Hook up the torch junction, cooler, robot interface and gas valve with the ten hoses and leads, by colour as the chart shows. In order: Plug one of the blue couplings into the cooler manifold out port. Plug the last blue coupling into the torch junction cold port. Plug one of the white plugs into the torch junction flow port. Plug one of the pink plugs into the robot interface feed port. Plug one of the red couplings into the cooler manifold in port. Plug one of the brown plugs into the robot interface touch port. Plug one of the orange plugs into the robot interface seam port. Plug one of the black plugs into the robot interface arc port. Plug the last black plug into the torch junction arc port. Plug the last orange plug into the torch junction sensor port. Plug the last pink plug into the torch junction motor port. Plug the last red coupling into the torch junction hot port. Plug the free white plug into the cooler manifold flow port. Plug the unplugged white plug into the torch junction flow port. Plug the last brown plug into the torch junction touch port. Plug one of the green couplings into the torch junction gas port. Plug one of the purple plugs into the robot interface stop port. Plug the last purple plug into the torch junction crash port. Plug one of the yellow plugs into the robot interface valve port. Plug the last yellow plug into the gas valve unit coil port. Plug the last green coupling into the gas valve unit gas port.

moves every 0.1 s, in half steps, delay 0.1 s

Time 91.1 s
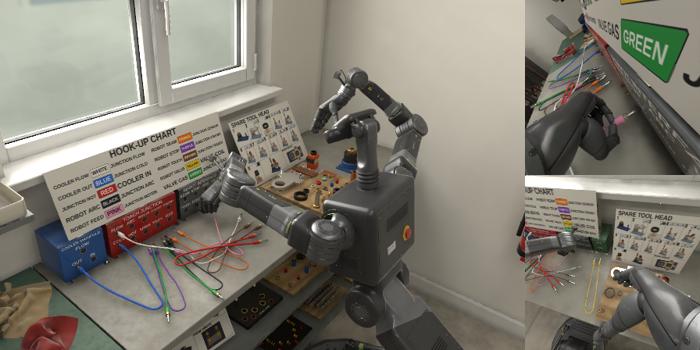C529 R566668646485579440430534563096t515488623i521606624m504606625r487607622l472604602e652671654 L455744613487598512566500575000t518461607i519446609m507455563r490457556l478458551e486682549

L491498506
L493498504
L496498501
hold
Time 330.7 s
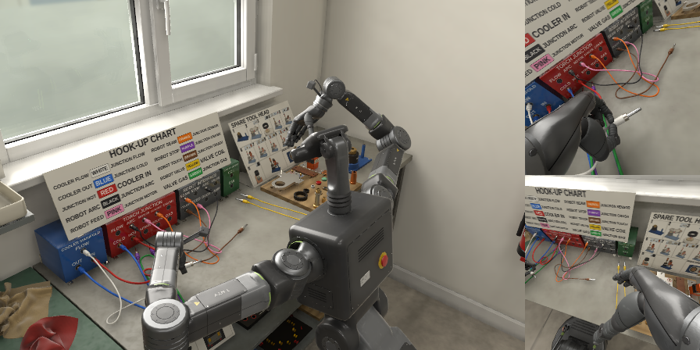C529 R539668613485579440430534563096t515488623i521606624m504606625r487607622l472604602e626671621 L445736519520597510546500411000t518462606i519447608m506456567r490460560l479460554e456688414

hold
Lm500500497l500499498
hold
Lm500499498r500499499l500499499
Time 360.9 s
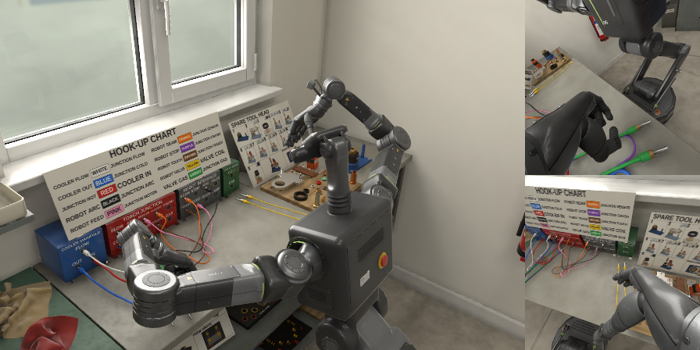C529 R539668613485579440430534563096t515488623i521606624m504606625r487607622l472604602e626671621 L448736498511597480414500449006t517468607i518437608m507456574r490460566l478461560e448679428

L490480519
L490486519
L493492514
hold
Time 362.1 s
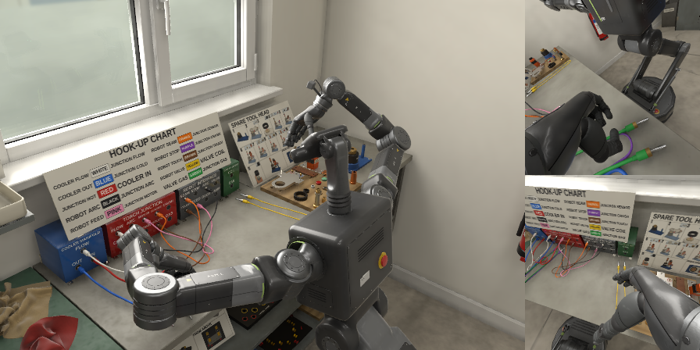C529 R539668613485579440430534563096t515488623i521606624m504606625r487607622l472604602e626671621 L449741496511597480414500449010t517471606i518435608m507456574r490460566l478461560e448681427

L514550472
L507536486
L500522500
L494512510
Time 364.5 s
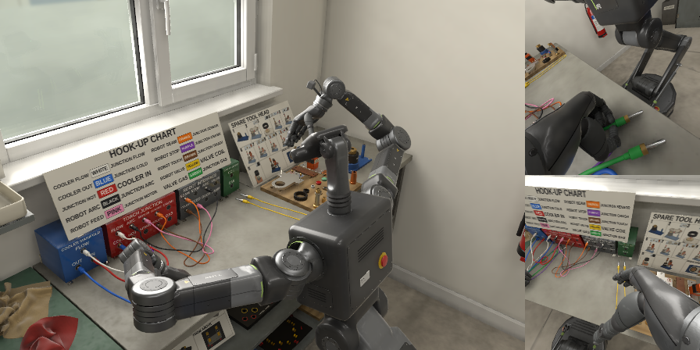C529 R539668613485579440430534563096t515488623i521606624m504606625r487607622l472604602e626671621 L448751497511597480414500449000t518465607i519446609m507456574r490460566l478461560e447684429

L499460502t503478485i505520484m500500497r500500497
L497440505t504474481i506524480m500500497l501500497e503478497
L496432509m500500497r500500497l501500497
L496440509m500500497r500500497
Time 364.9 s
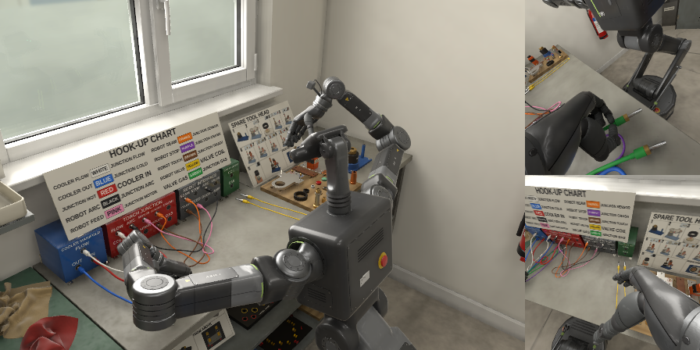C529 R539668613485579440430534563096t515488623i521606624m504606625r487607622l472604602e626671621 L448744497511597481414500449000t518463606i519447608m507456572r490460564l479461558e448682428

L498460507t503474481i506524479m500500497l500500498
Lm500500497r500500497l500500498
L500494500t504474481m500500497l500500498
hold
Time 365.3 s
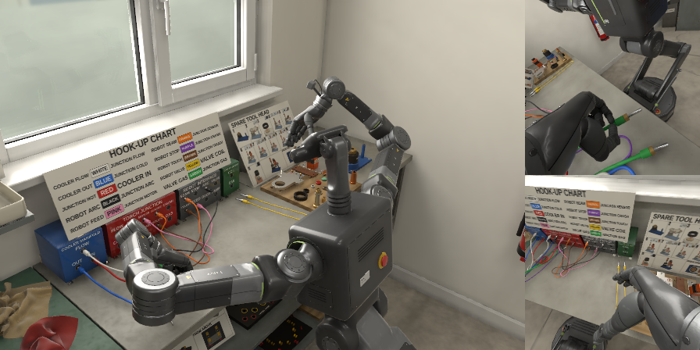C529 R539668613485579440430534563096t515488623i521606624m504606625r487607622l472604602e626671621 L447736499511597480414500449000t518462606i519447609m507456568r491460560l479461554e448679429

Li507525478m500500497r499499498l500499498
L504498501502502500500
L512498505502504500500
L520496516500508500500m500499498r500499499l500499499
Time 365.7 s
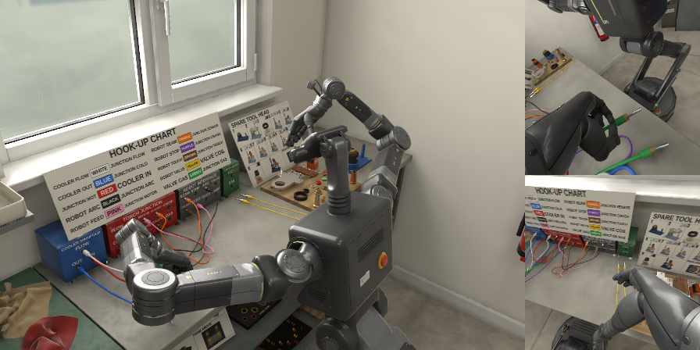C529 R539668613485579440430534563096t515488623i521606624m504606625r487607622l472604602e626671621 L447736499511597481413500450000t518462606i519447609m507456565r490459558l479460552e447679429

L534496529500514500500
L547496542500520500500
L562496553500526500500r500499499l500499499
L570494559500530500500e482478570
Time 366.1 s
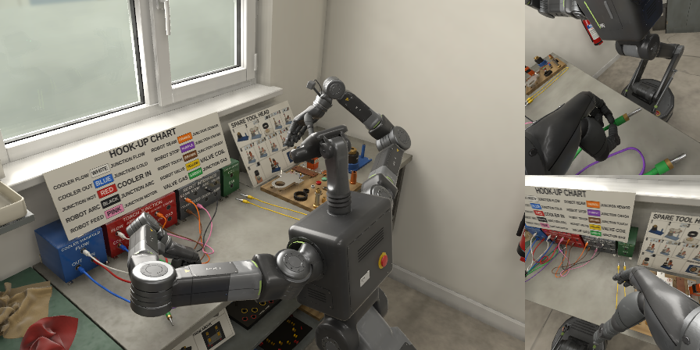C529 R539668613485579441430534563096t515488623i521606624m504606625r487607622l472604602e626671621 L454736505509597479409500459000t518462606i519447609m507455563r490459557l478459552e446678434

L573492563500532500500e483476584
L571492565502534500500e487476590
L569488566502538500500
L567484564502544500500
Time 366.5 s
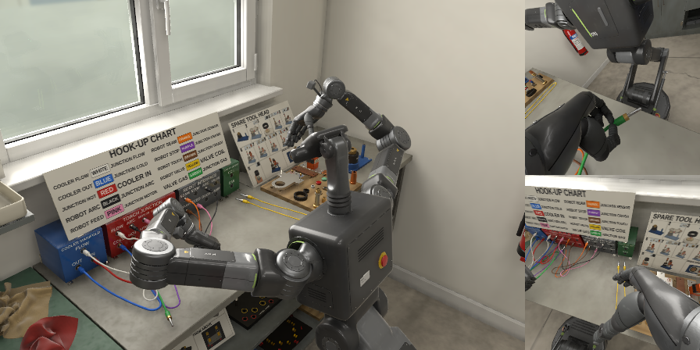C529 R539668613485579440430534563096t515488623i521606624m504606625r487607622l472604602e626671621 L468735518505597478402500481000t518462606i519447609m507455563r490458556l478458551e442674450

L564478563500550500500
L561478564500554500500
L559474564502556500500
L556474561502554500500
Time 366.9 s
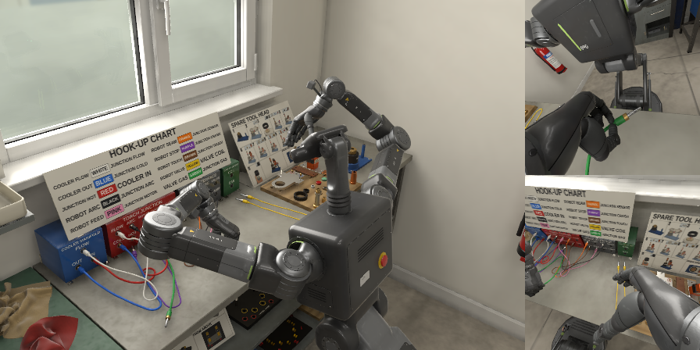C529 R539668613485579440430534563096t515488623i521606624m504606625r487607622l472604602e626671621 L478731529498597477401500510000t518462606i519447609m507455563r490458556l478458551e443670473

L549476552502548500500
L541482542500540500500
L527486528500530500500
L518490516500518500500
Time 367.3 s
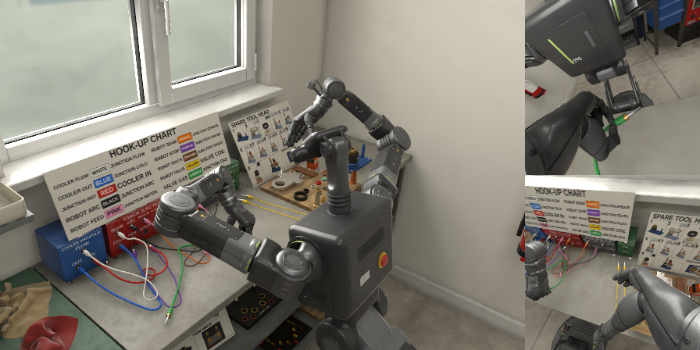C529 R540668613485579440430534563096t515488623i521606624m504606625r487607622l472604602e626671621 L488727541490597480411500545000t518462606i519447609m507455563r490458556l478458551e448669492

L508494508502510500500
hold
hold
hold
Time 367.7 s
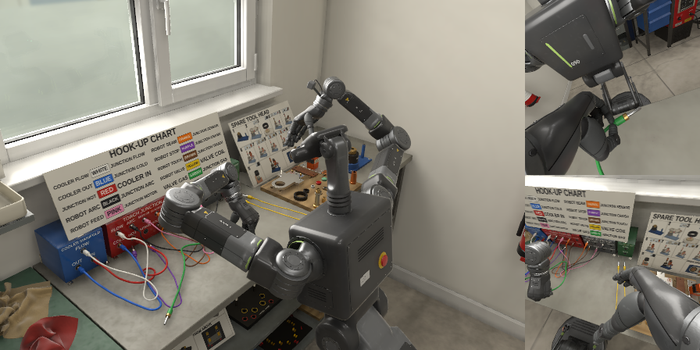C529 R539668613485579440430534563096t515488623i521606624m504606625r487607622l472604602e626671621 L490726543489598481414500550000t518462606i519447609m507455563r490458556l478458551e451668497

hold
L499488494506502507500
L496476491515506513500
L492458485527512520500
L488444482538518528500
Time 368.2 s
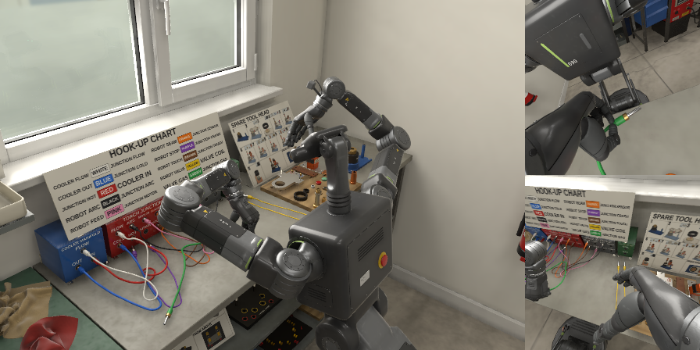C529 R539668613485579440430534563096t515488623i521606624m504606625r487607622l472604602e626671621 L489723543483598487415492552000t518462606i519447609m507455563r490458556l478458551e451666496

L482426476548526538500e509422428
L479412472554532547500
L476400469556538554500
L474396469555538557500
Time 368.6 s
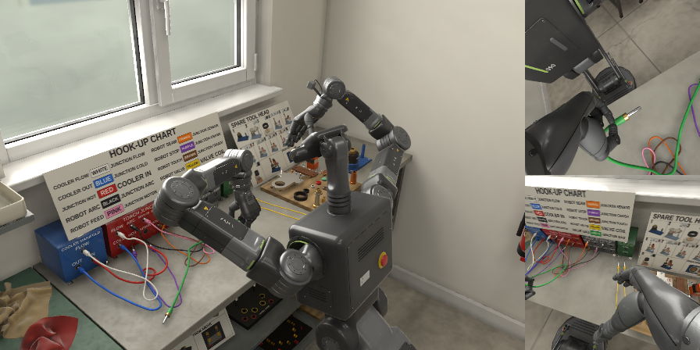C529 R539668613485579440430534563096t515488623i521606624m504606625r487607622l472604602e626670621 L484709540459588524433453557000t518462606i519447609m507455563r490458556l478458551e452652482

L474394469551538558500
L474394469545538559500
L474394469540536562500
L475394471533534562500e523478416
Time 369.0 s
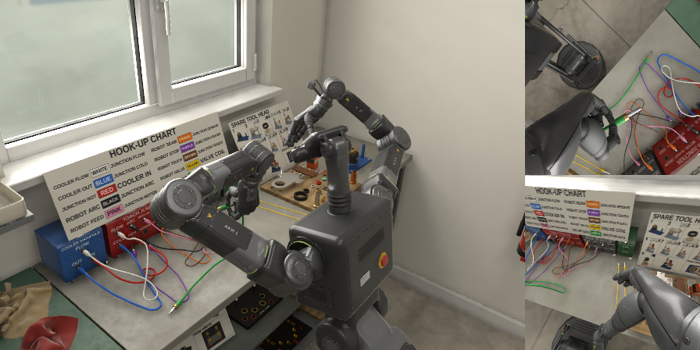C529 R539668613485579440430534563096t515488623i521606624m504606625r487607622l472604602e626671621 L479687536442553562474416548000t518462606i519447609m507455563r490458556l478458551e456642463

L477392475529532561500e523486423
L480390478525530560500e518494428
L483390479521528561500e505510445
L481392480518524559500e496520458
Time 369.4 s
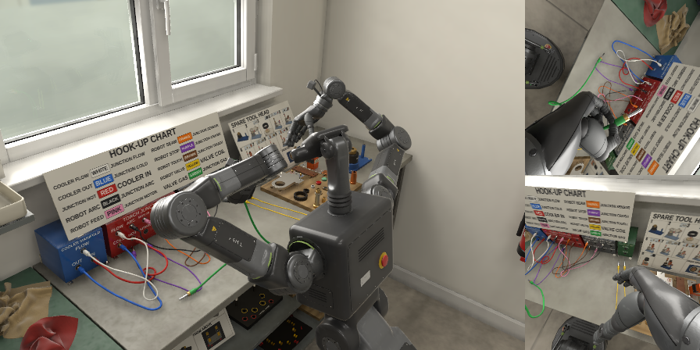C529 R540668613485579440430534563096t515488623i521606624m504606625r487607622l472604602e626671621 L474664532444515581520407531000t518462606i519447609m507455563r490458556l478458551e460640448

L481392480516522558500
L481390482512518557500
L483388481507516556500
L483386481504514552500e494522477
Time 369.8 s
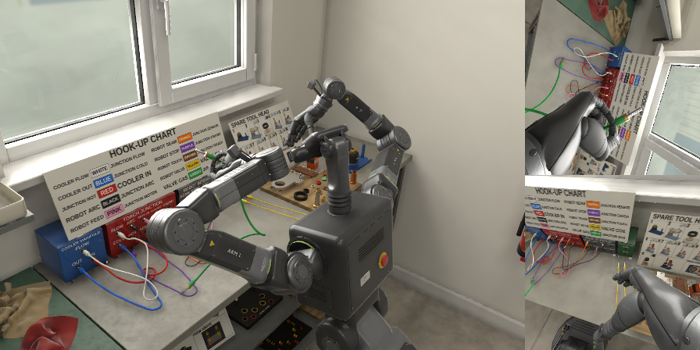C529 R539668613485579440430534563096t515488623i521606624m504606625r487607622l472604602e626670621 L471642529456487589558420517000t518462606i519447609m507455563r490458556l478458551e459643439

L483388481504512550500
L481390482501508549500e491520488
L481390482499506548500e494514493
L484392483496504544500e496508499
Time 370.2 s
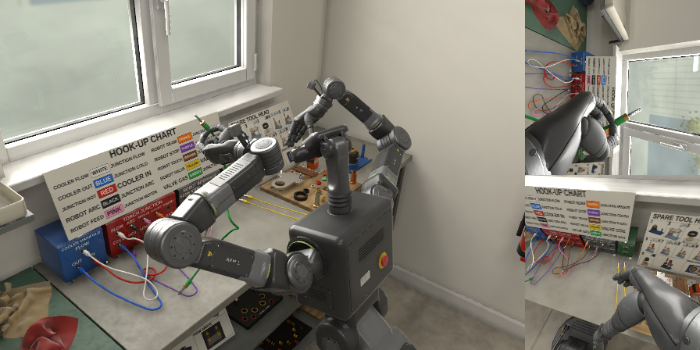C529 R539668613485579440430534563096t515488623i521606624m504606625r487607622l472604602e626670621 L469620526470474592582445511000t518462606i519447609m507455563r490458556l478458551e458647434

L488394484495504540500e494504510
L489396488492502537500e497496515
L492402492491500533500
L494406493491498531500e505480521
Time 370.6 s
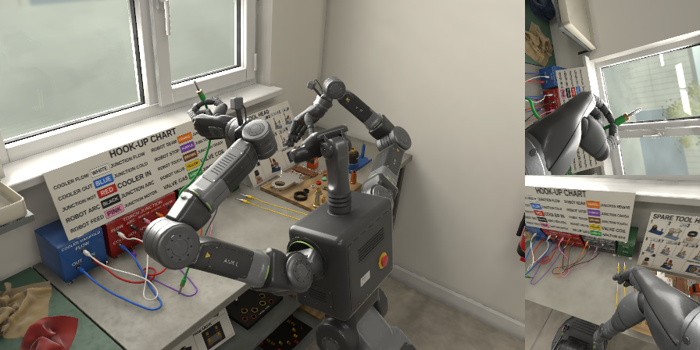C529 R539668613485579440430534563096t515488623i521606624m504606625r487607622l472604602e626671621 L466599524479471594594468511000t518462606i519447609m507455563r490458556l478458551e457648436

L499410494490498527500e505476530
L499416496487498524500
L500418498487498522500
L501422498488498519500e515470529
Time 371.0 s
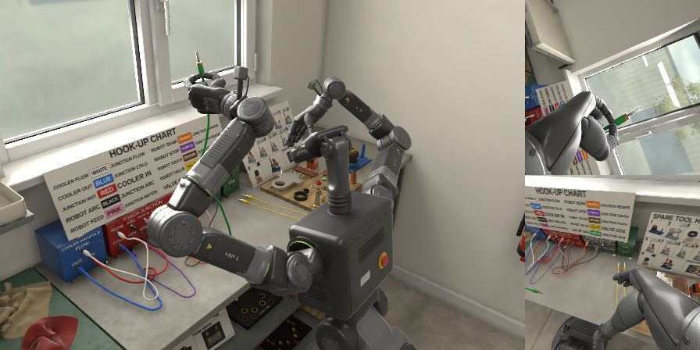C529 R539668613485579440430534563096t515488623i521606624m504606625r487607622l472604602e626670621 L466582524483476596598487514000t518462606i519447609m507455563r490458556l478458551e459644440

L501434498490498517500e510474535
L501446496491498513500e509478529
L499460496494498508500
L499472496497498505500
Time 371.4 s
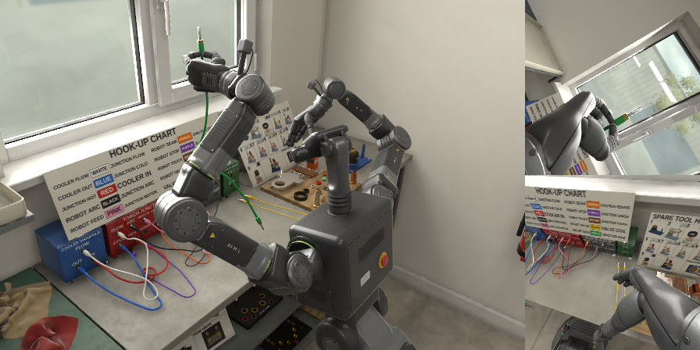C529 R539668613485579440430534563096t515488623i521606624m504606625r487607622l472604602e626670621 L466570524484482597599498516000t518462606i519447609m507455563r490458556l478458551e461638446

hold
L500494498
hold
L501498496
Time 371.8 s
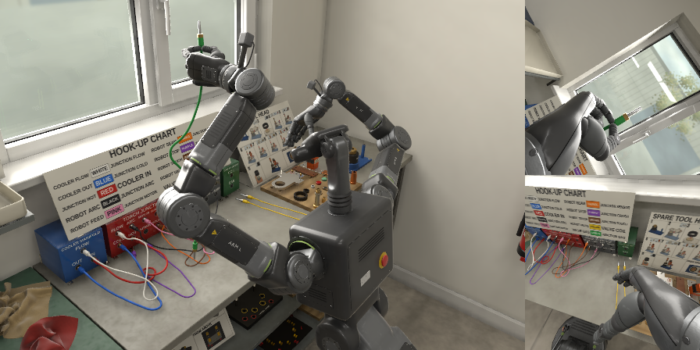C529 R539668613485579440430534563096t515488623i521606624m504606625r487607622l472604602e626670621 L466568524483483597599500517000t518462606i519447609m507455563r490458556l478458551e462637447

hold
hold
hold
hold
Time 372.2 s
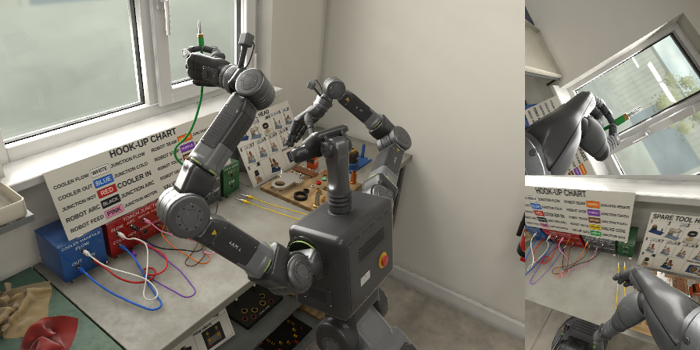C529 R539668613485579440430534563096t515488623i521606624m504606625r487607622l472604602e626670620 L466568523483482597599500517000t518462606i519447609m507455563r490458556l478458551e462637447

L499498496
hold
hold
L501500496
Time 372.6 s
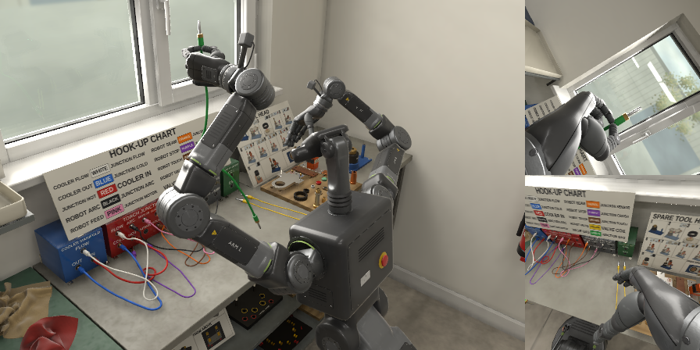C529 R539668613485579440430534563096t515488623i521606624m504606625r487607622l472604602e626670620 L466568523483482597599500517000t518462606i519447609m507455563r490458556l478458551e462637447

hold
hold
hold
hold
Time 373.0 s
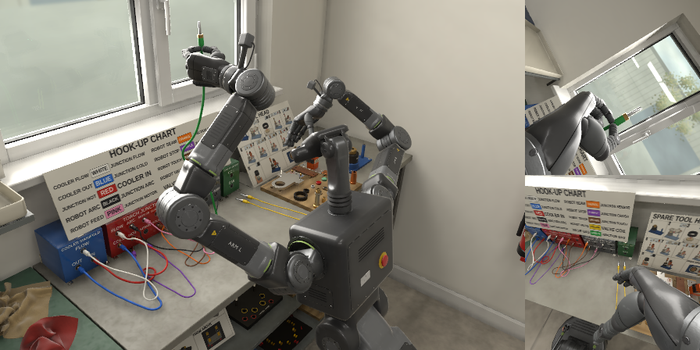C529 R539668613485579440430534563096t515488623i521606624m504606625r487607622l472604602e626670620 L466568523483482597599500517000t518462606i519447609m507455563r490458556l478458551e462637447

B500498500
B500492500
B500484500
B500475500
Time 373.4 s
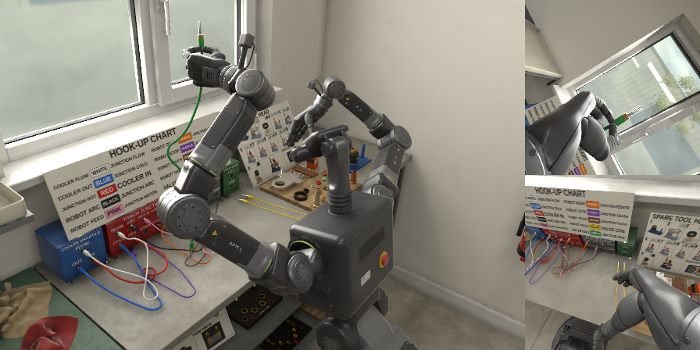C529 R540668614485579441430534563096t515488623i521606624m504606625r487607622l472604602e627670621 L466568524483482597599499517000t518462606i519447609m507455563r490458556l478458551e463637448

B500467500
B500458500
B500452499
B500447499
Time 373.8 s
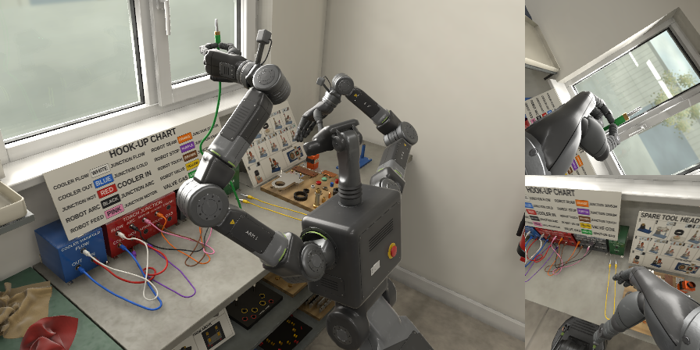C529 R551668626485579441430534563096t515488623i521606624m504606625r487607622l472604602e636670632 L477568536483482597599500517000t518462606i519447609m507455563r490458556l478458551e472637458

B500443500
B501439500
B501438499
B500436499
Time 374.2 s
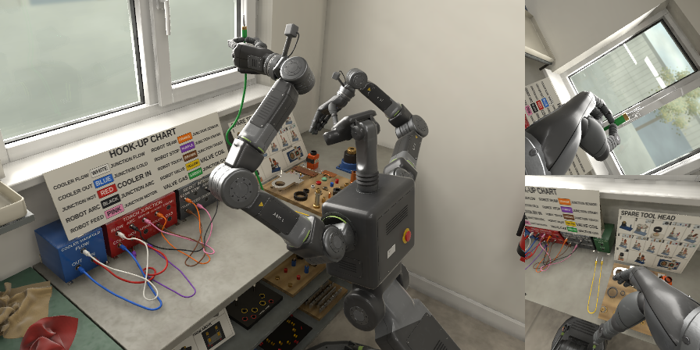C529 R567668645485579441430534563096t515488623i521606624m504606625r487607622l472604602e651670650 L493568556484482597599500517000t518462606i519447609m507455563r490458556l478458551e487637477

B500436500
B500437500
B500440500
B500443499
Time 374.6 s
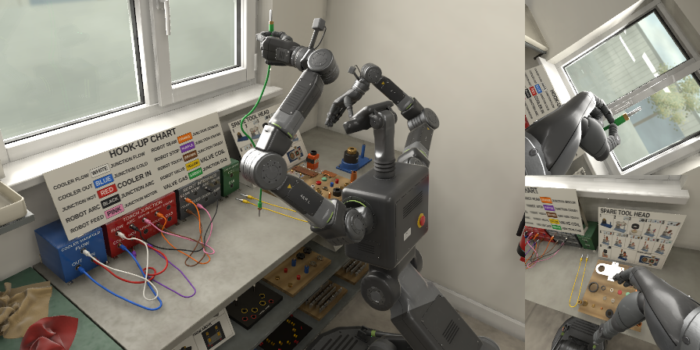C529 R585668667485579440430534563096t515488623i521606624m504606625r487607622l472604602e669670671 L511568577484482597599500517000t519462606i519447609m507455563r490458556l478458551e505637498

B500449499
L496498493500500500500 B500455500
B500461500
B500469500
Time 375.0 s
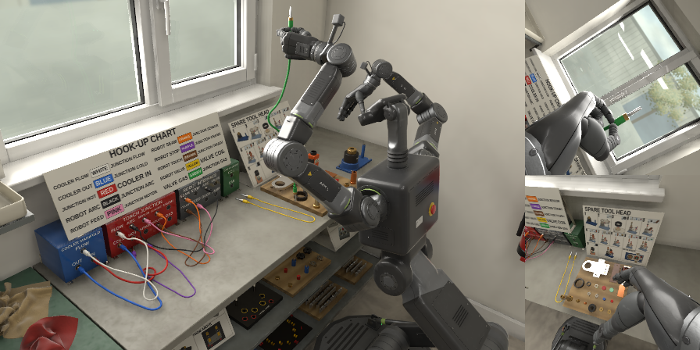C529 R599668683485579440430534563096t515488623i521606624m504606625r487607622l472604602e684670688 L525568594484483597599500517000t519462606i519447609m507455563r490458556l478458551e519637515

B500477500
B500486500
B500494500
hold
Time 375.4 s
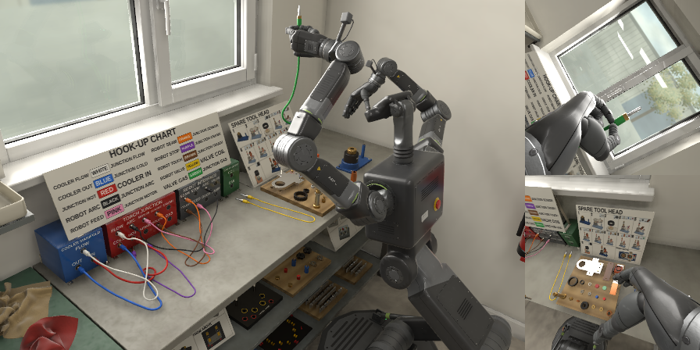C529 R605668689485579440430534563096t515488623i521606624m504606625r487607622l472604602e690670696 L531568600484483597599500517000t519462606i519447609m507455563r490458556l478458551e526637523

hold
hold
L505498503
hold
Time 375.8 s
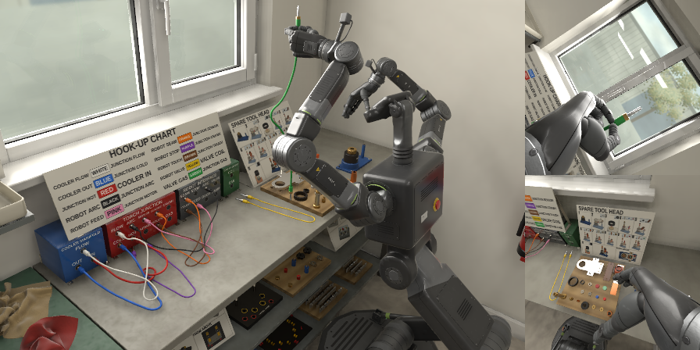C529 R604668689485579441430534563096t515488623i521606624m504606625r487607622l472604602e691670696 L530568599484482597599500516000t518462606i519447609m507455563r490458556l478458551e527637523

hold
hold
hold
hold
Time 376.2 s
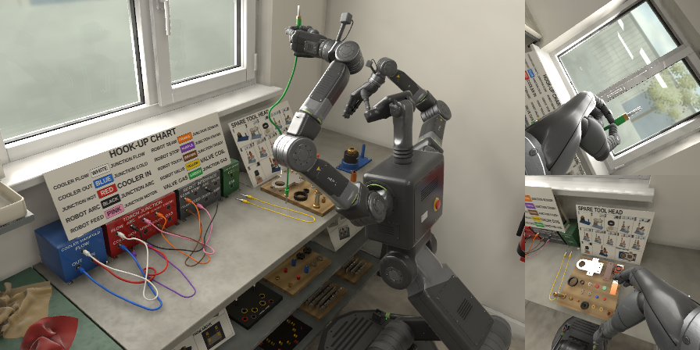C529 R605668689485579441430534563096t515488623i521606624m504606625r487607622l472604602e691670696 L531568600484483597599500516000t518462606i519447609m507455563r490458556l478458551e527637524

hold
hold
Lt504474479r500499499
hold
